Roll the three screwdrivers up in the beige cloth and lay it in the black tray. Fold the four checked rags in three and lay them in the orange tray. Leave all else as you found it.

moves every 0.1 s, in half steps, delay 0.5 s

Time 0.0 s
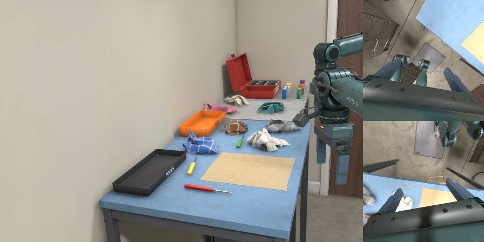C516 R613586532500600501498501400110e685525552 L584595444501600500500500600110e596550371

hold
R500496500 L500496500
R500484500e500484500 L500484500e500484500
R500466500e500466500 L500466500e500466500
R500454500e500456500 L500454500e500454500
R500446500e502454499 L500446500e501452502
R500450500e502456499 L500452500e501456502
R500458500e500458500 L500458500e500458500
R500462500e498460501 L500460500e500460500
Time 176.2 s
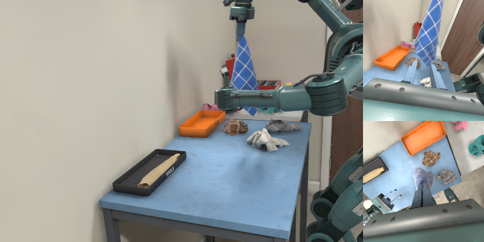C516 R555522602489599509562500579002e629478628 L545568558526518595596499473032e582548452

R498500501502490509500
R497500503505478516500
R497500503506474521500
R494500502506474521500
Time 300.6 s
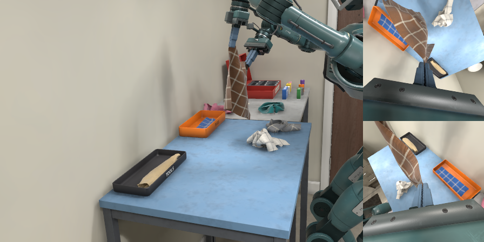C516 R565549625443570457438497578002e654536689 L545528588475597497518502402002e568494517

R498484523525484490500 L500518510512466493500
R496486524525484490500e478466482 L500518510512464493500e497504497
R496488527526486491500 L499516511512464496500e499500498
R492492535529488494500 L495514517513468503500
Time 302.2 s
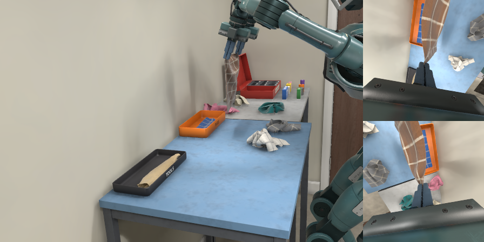C516 R560539650469594514414466537002e637515678 L542540602469594514586534463002e566498520

hold
hold
hold
hold
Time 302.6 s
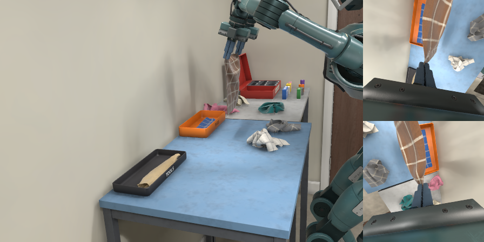C516 R560539650469594514414466537002e637515678 L542540602469594514586534463002e566498520

hold
hold
hold
hold
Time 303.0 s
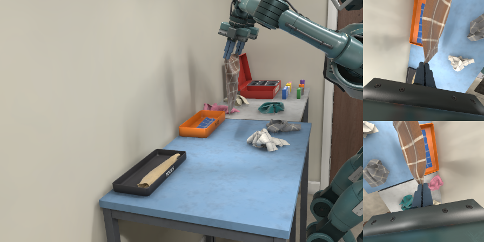C516 R560539649469594514414466538002e637515678 L542540602469594514586534463002e566498520

hold
hold
hold
hold
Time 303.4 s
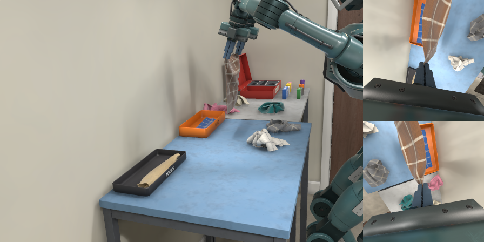C516 R560539650469594514414466538002e637515678 L542540602469594514586534463002e566498520

hold
hold
hold
hold
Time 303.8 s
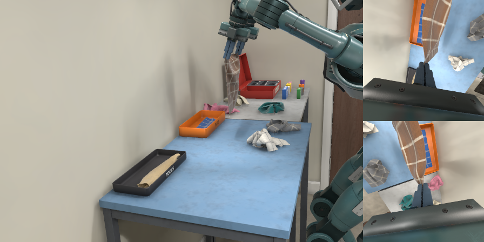C516 R560539650469594514414466538002e637515678 L542540602469594514586534463002e566498520

hold
hold
hold
hold
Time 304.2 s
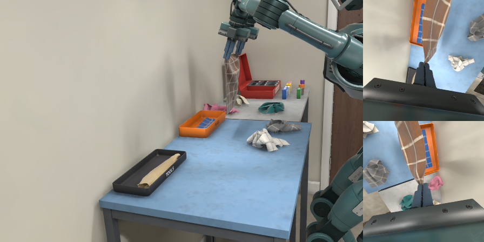C516 R560539650469594514414466538002e637515678 L542540602469594514586534463002e566498520

hold
hold
hold
hold
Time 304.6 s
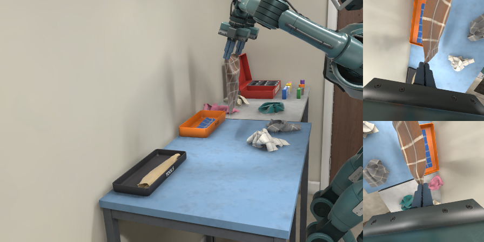C516 R560539649469594514414466538002e637515678 L542540602469594514586534463002e566498520

R483504514502498506500 L484504513502500506500
R467508529504498512500 L467508526504500512500
R457514542503500513500 L456514538506500513500
R453514546503500513500 L452514542506500513500
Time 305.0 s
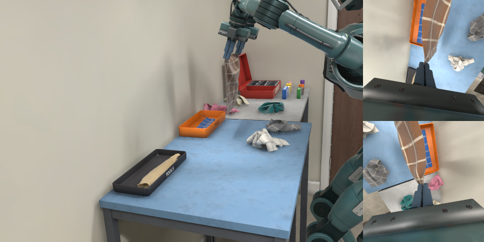C516 R560539649469594514414466538002e637515678 L542540602469594514586534463002e566498520

R450514546506498513500 L448514540506500513500
R447514543506498513500 L445516540506500513500
R445516537506500513500 L444518535506500513500
R443518531506500513500 L442518529504500512500
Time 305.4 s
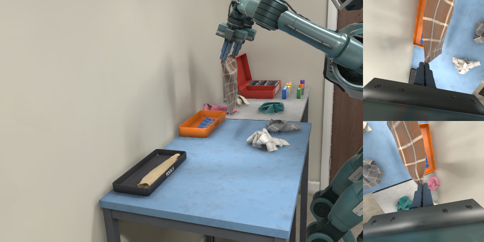C516 R556540654464592516415461536002e637516678 L537541605464592515584539463002e566499522

R440518528506500513500 L441518525507500512500
R439520526506500513500 L438520525507500512500e500520526
R445522524506500513500 L444522523506500513500
R452526521506500513500 L452524521506500513500
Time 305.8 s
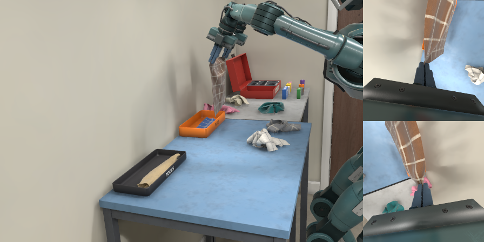C516 R545543663456588518419452535002e636519678 L526544614456588519580548465002e565503529

R466532515504500512500 L466530515504500512500
R476536509503500510500 L476536509505500509500
R484540505503500510500 L482540507505500509500
R485538507503500510500 L484540505505500509500
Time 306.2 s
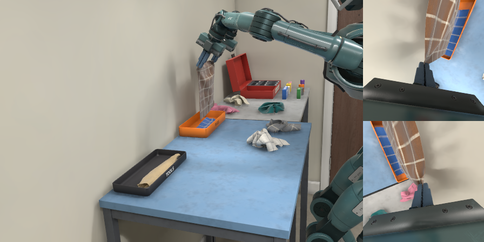C516 R532548669448583522424444533002e631523676 L513549619449583522576556467002e565508535

R481534508503500507500 L481534508503500507500
R476526509502500506500 L476526509502500506500
R476520509502500506500 L475520510502500506500
R478516510 L478514510502500506500
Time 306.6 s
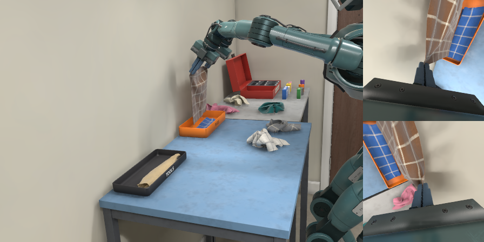C516 R525555673442578524429437531002e629527675 L506556622443578525572563469002e564512538

R487508506503500503500 L489508506
R496502501 L497502503
L499498498
hold
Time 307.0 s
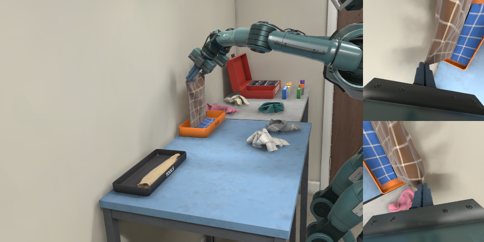C516 R522561674438575526432433530002e628531675 L503562624439575526569566470002e563517539

hold
hold
hold
hold
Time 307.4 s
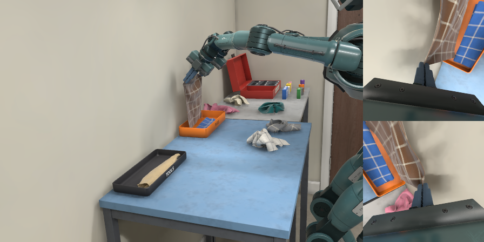C516 R519563675437573527433431529002e627533674 L500564625437573527567568471002e563519541

hold
hold
hold
hold
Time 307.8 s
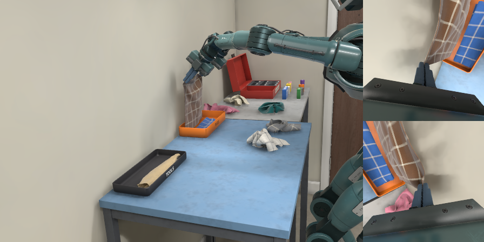C516 R519563675437573527433431529002e627533674 L500564625437573527567568471002e563519541

hold
hold
hold
hold
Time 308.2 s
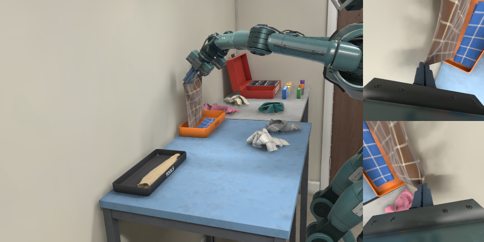C516 R519563675437573527433431529002e627532674 L500564625437573527567568471002e563519541

hold
hold
hold
hold
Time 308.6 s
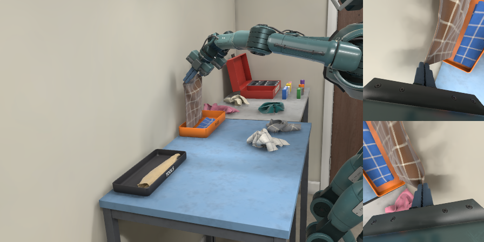C516 R519563675437573527433431529002e627532674 L500564625437573527567568471002e563519541

hold
hold
hold
hold
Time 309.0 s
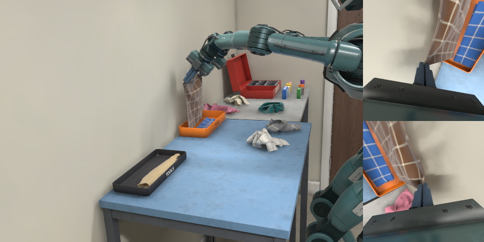C516 R519563675437573527433431529002e627532674 L500564625437573527567568471002e563519541

hold
hold
hold
R507508502499500498500 L505508496
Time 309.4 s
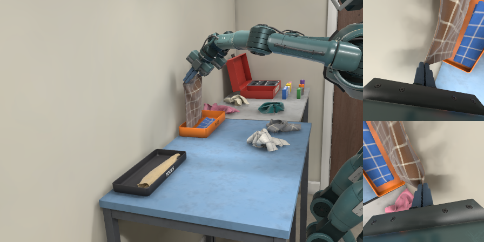C516 R519563675437573527433431529002e627532674 L500564625437573527567568471002e563519541

R514516501 L512516490
R522520498499500498500 L521518488499498498500e496490483
R526518491499502496500 L528516487499498496500e498486481
R530516489498500494500 L534516485499500496500
R531518488498500494500 L534520485498500494500
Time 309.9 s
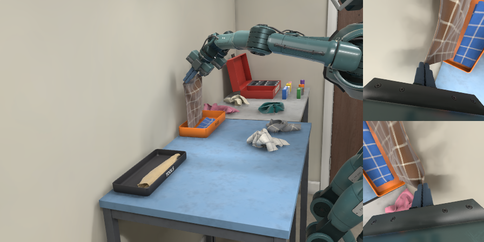C516 R519563675437573527433431529002e627532674 L500564625437573527567568471002e563519541

R528520487498500494500 L531520485498500494500
R527526489498500494500 L531524488498500494500
R525528490498500494500 L527528489496500495500
R524530491498500494500 L525532490496500495500
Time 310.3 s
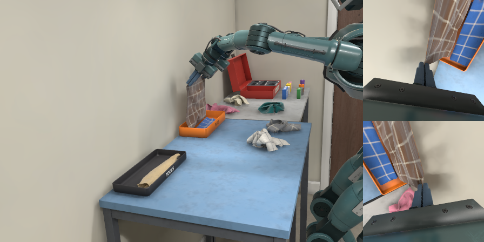C516 R523566674438574526432433530002e630534676 L504567623438574526568567471002e562518538

R522534492498500494500 L525536490498500494500
R521538491498500494500 L524538488497500493500
R518536490498500494500 L520536489497500493500
R513528494498500494500 L515530493498500494500
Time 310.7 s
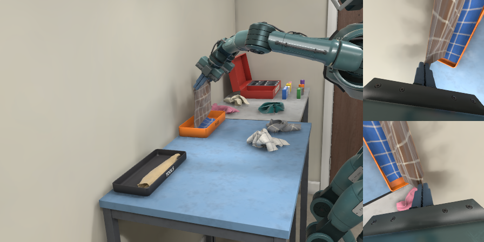C516 R529571672442577525429437531002e633535679 L511572620441577526571564470002e561517533

R510518497 L510518497499500496500
R504506499499500498500 L504506499
hold
hold
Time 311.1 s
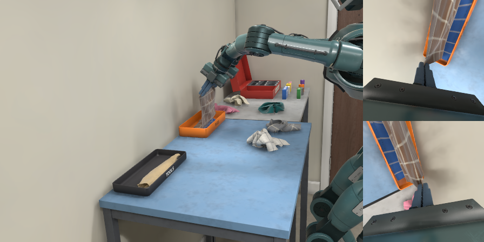C516 R534578670445580523426440532002e635538680 L516579617445580524573560468002e560519532

hold
hold
R494506505 L494506502e502498509
R488512510502502499500 L491512505
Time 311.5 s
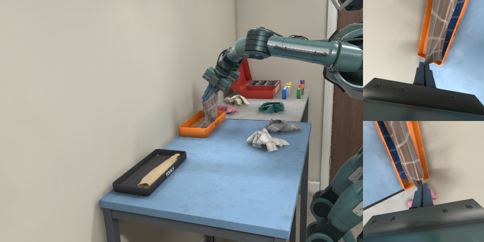C516 R536582669447582522425443533002e636539681 L519583616447582523575557467002e560521531

R483518511 L485514507
R479516512501500502500 L482516507500500503500
R476518512 L478518508
R473520514501500502500 L473518511
R470522514 L469520512
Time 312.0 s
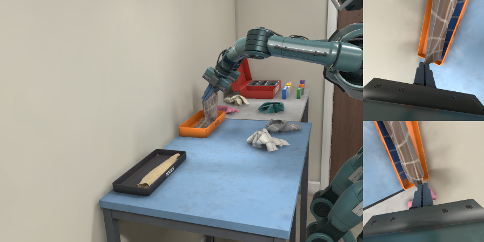C516 R535582669447582522425443533002e636539680 L518584616448582523575557467002e560521532

R470520514503500503500 L469520512501500502500
R472520513 L470522511
R473524514503500503500 L470522511501500504500
R472528513 L470526511501498504500
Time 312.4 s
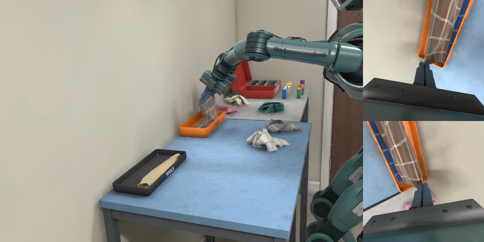C516 R531586672447582523425443533002e633541678 L515587618447581523575558467002e560524534

R470528514503502503500 L470528511501498504500
R474524513501502504500 L475526510501500504500
R482520510503500503500 L479520506
R491508505503500503500 L490510503501500502500
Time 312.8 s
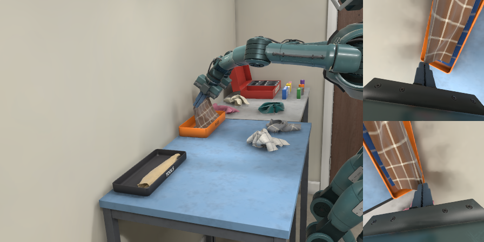C516 R525591674446581523426441532002e628543675 L508592621446581523574559468002e561529539

R497502503
L499498498
hold
R500502500 L497500500
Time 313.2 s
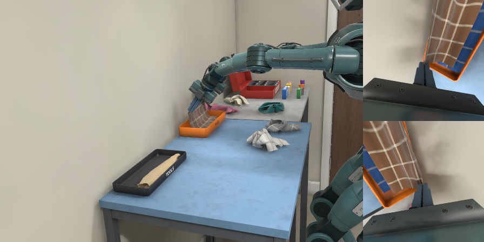C516 R519596677445580524427440532002e624546670 L502597624444579524573561468002e563535544

R498510501500500500500 L494508502500500503500
R497518500 L493520503
R496524501500500503500 L490526503500500503500
R497526500 L491526502
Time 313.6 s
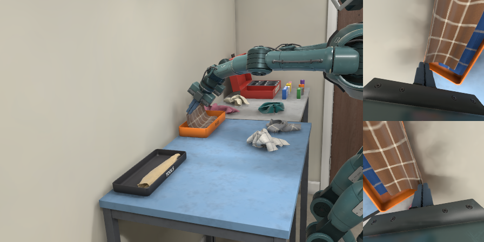C516 R517598678444579525428438531002e623547669 L501599624444579524572561468002e563537545

R505524496499500498500 L502522499500498500500
R515518493499500496500 L513520494499498496500
R521516491498500494500 L519518492498500494500e497496493
R524514491498500494500 L524514491498500494500e494492492
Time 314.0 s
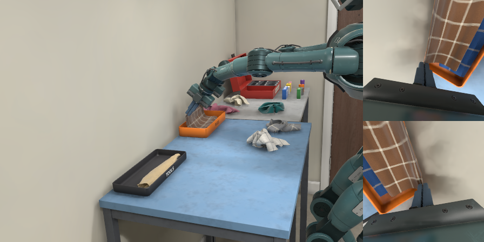C516 R517600678444579525428438531002e623548669 L500600625443578524572562468002e564538546

R525514490498500494500 L522512490498500494500e493494488
R525512490498500494500 L524512488498500494500e491498489
R524514491498500494500 L522514490498500494500e494498489
R521516491498500494500 L521516491498500494500e497496490
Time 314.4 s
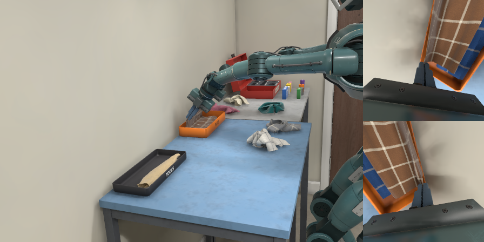C516 R519605677444580524427439532002e623550669 L501606624444579524573561469002e564541547

R521520491 L521520491
R522522492499500496500 L522522492497500497500
R519520492499500496500 L518520493497500497500
R515518493497500497500 L513518494497500497500
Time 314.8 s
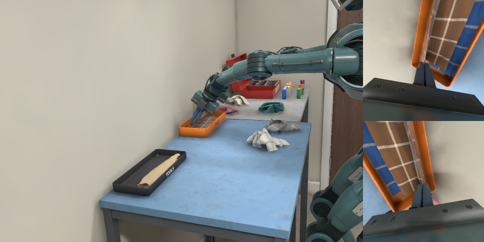C516 R524608675448582523425443533002e626551671 L506609622447582522575557468002e563540544

L506512495
R502502499499500498500 L503504497
hold
hold
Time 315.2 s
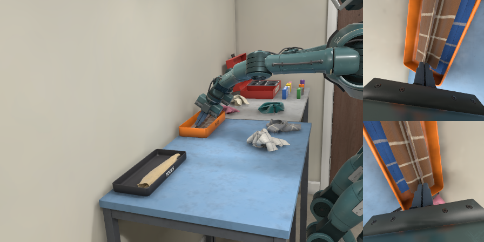C516 R528611673450584522423445533002e628552673 L510612620449583522577555467002e562540542

hold
hold
hold
hold
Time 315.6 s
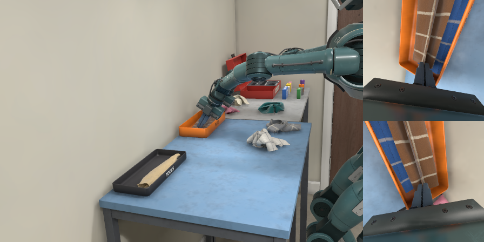C516 R530614672451585521422447534002e629553673 L512615619450584521577554466002e562541542

hold
R506502501503500503500 L504502499501500502500
R512504498505500506510 L510502500504500505510
R509504498504500505509 L509502498504500505509
R503500497
L500500500
R502498499 L500498500
R509492495 L507490499
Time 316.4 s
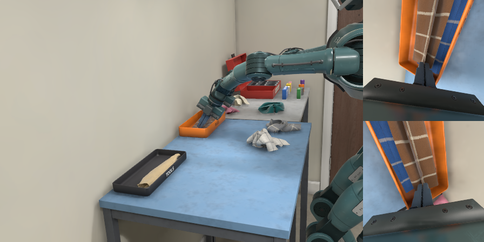C516 R530614672450584522423446533002e629553674 L512615619450584521577554467002e562541541

R518484493e514484514 L513484494
R526476491 L519476492
R528470487 L522470490
R528464487 L525462490
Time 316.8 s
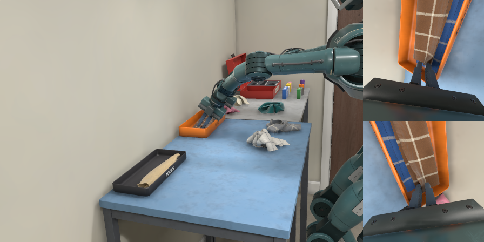C516 R531614671449583523424444533011e631553675 L513615619448583522576556467011e561540540

R530454489500500500509 L528454487500500500509
R534444485 L534446485
R539436484500500500519 L540438483499500498518e498448476
R543430480 L545430482e501442473
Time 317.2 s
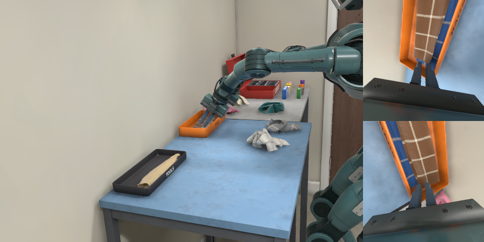C516 R535611670449583523424444533011e633551677 L516612618449583522576556467011e560537538

R545430482 L543430480
R528454487 L528454487500500500500
hold
R498502501
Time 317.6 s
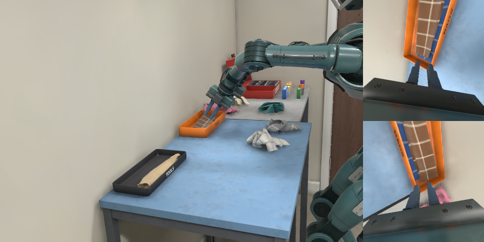C516 R542600667449583523424444533024e639546682 L523601615448583523576556467024e559530533

hold
R504500499497500500500 L504500502
R519504495486498499500 L515500503497500493500
R535508492473494499500 L528500503494500487500
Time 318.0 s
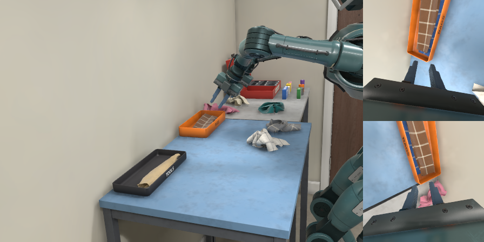C516 R550588663449583523424444533030e644541685 L530589611449583522576556467030e559520528

R549510491468494498500 L539500504493500485500
R558510489468494498500 L545500505495500484500
R564512487466492499500 L548500505493500482500
R570512487465492498500 L551500505492500484500
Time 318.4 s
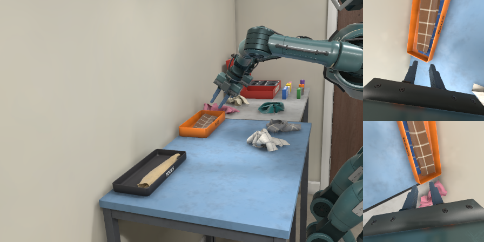C516 R550588663449583522424444533030e645541686 L530589612449583522576556467030e559520528

R574512489466494497500 L555500507492500484500e507494518
R575510488466494497500 L558500507492500484500e508494519
R575512488466494497500 L555498507493500485500e507498518
R577512487465492498500 L556500506493500482500e505500516
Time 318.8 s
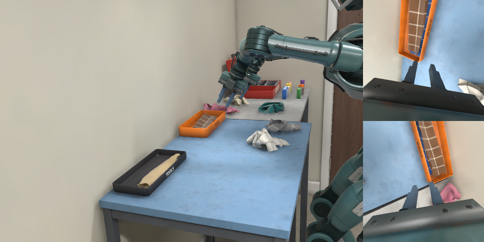C516 R561590661449586499422454542030e656543690 L539589613459590518582544465030e559520530

R574510486466492499500 L555500507493500482500
R572508488465494498500 L555500507492500484500
R568506489466494497500 L552498507493500485500
R564506490466492497500 L548498505495500484500
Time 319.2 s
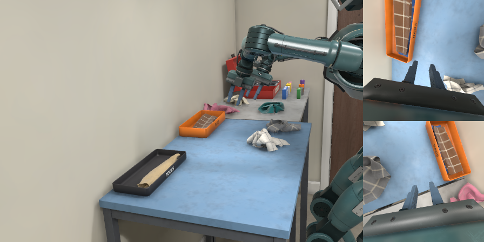C516 R577593659451584475419467548030e674544693 L551589614470595512587532463030e561519534

R558504489465492498500 L544500503493500482500
R549502491465494498500 L538500503493500482500
R541500493468494498500 L531500503492500484500
R532498492469494500500 L525498503493502485500
